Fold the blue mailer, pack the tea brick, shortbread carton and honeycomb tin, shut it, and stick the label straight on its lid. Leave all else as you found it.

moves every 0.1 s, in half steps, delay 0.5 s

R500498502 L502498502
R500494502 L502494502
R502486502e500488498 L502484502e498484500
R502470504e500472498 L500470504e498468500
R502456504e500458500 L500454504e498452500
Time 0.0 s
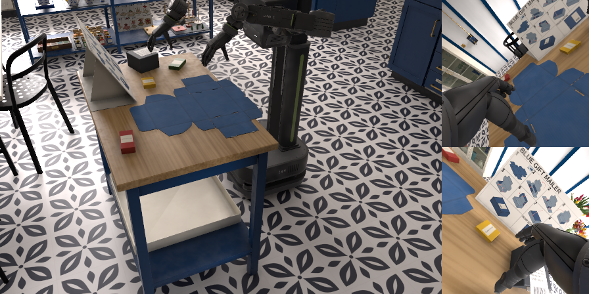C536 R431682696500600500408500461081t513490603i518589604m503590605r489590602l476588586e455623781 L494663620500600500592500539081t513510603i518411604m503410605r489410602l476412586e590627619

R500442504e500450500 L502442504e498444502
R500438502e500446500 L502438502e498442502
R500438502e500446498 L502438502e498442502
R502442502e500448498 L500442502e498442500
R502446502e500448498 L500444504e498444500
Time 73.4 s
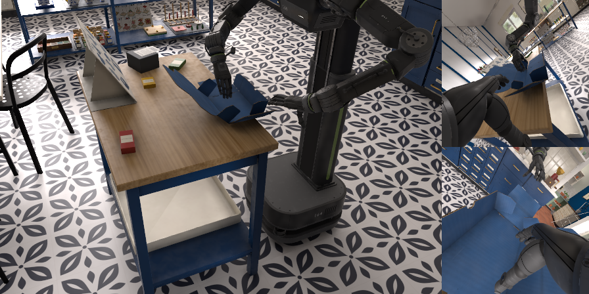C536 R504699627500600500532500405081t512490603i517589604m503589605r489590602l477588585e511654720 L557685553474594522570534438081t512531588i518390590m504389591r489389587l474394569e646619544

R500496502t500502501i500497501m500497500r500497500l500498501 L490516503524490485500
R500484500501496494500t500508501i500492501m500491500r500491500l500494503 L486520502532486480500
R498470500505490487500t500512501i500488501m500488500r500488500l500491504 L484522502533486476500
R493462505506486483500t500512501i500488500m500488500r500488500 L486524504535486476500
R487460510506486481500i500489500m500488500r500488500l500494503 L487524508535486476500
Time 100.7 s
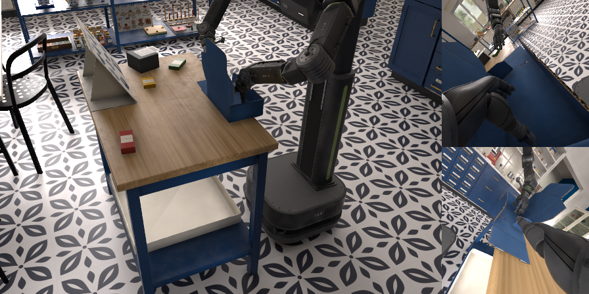C536 R490708693504595469513469406022t547587563i522618585m503624591r485622582l467602574e519619762 L515707614497600500554502416081t512510603i518411604m503411606r489412603l476413587e573632544

R517512419529510507500m500503496e453500457 L504530500
R549498436525514505500e456480467 L504516500
R562488444517514504500e465478476
R558486445510516501500
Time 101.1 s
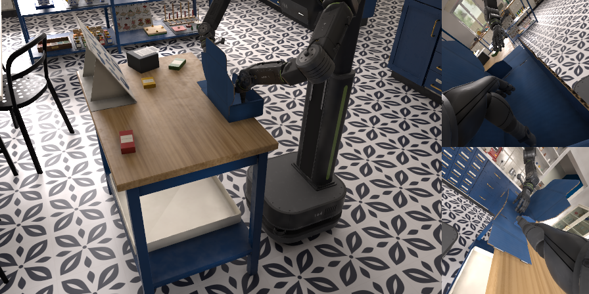C536 R490710690504597475512474404023t547587563i522618584m503626589r485622582l466602574e517620760 L515709614497600500554502416081t512511603i518411604m503410605r489410602l476412586e572633544

R547486440506516499500 Lt501499500
R538492429506522499500 Lt501498501
R524494419506526501500 Lm501499502
R499496411504526502500m501503495 Lt502498501
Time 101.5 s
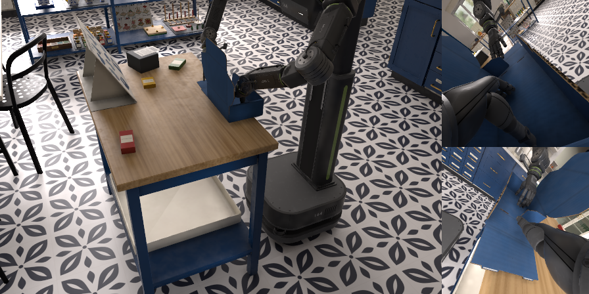C536 R492714677501600493507493401022t547587563i522618584m503626589r485622582l466602573e509621753 L515713614496600501554503416081t512511603i518411604m503410604r489410602l476412586e572635546

R478498416500522502500m501504495 Lt502498501
R475498441r500501499
Rm500499500
R493498489m500499500r499500500
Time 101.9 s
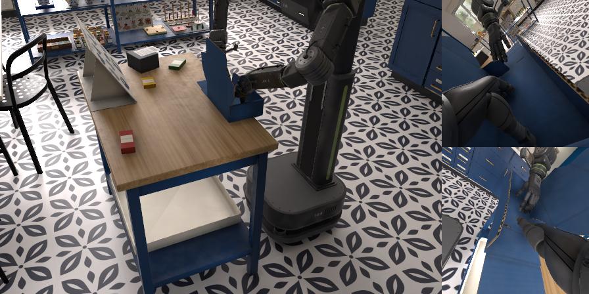C536 R501712668501600499498499400023t547587563i522618584m503626589r485622582l466602573e508624750 L515713614496600501554503416081t512512603i518411604m503411604r489410602l476412586e572635546

R498498500r498501498
R513498521500496500500m500504495l499502496 Lm503500501
R524498546500492500500l499503496 L506514501500500496500
R522498566500486500500r498501498 L506514501
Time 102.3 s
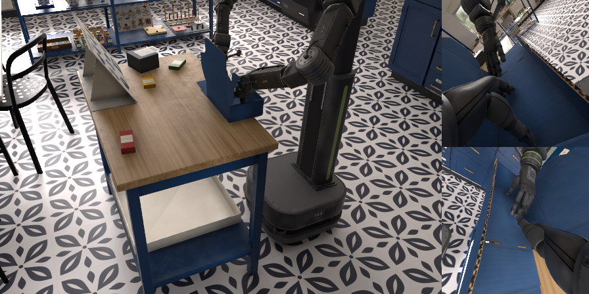C536 R500712654500600500485500401023t547587563i522618584m504627588r486621583l467601574e507633743 L515713614496600501554503416081t513511603i518411604m502410605r489410602l476412586e572635546

R511500577500482500500l500501498 Lm503501501
R493502579496478498500
R477504575494476499500r501500501l500500499 Lm504501501
R463506561492482499500l500500499
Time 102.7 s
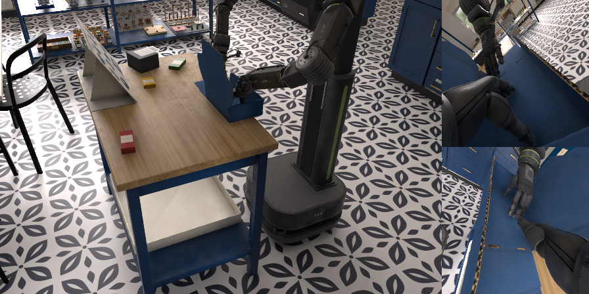C536 R499711654500600500485500401022t547587563i522618584m504624591r486621583l467602574e507633743 L515713614496600501554503416081t513510603i518411604m502410605r489410602l476412586e572635546

R455506546492488501500m500499500
R454506534494494501500m500503497l500500499 Lt500498501m504501501
R455506530494494501500l499503496
R459506527492492501500
